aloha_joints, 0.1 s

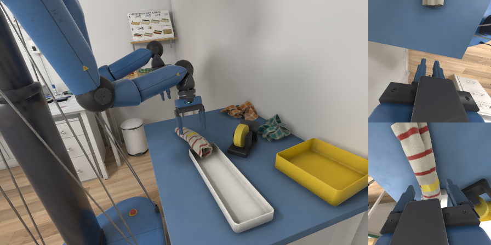R joints -31 8 88 -11 -102 -65, 434 -56 64, 1 -21 -98, 100 6 0, 82. L joints -3 -10 122 0 -106 -85, 379 203 131, 8 0 -100, -100 -3 -8, 21. Torso joints 753. Base. Camera 275 -688 397, 18 89 -42, 97 -24 -10
[-0.047, -0.180, 2.121, -0.009, -1.858, -1.492, 0.22, -0.532, 0.142, 1.542, -0.193, -1.782, -1.126, 0.88, 0.753, 0.000, 0.000, 0.000]

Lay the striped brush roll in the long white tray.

[-0.047, -0.180, 2.121, -0.008, -1.858, -1.492, 0.22, -0.529, 0.140, 1.509, -0.191, -1.745, -1.123, 0.88, 0.753, 0.000, 0.000, 0.000]
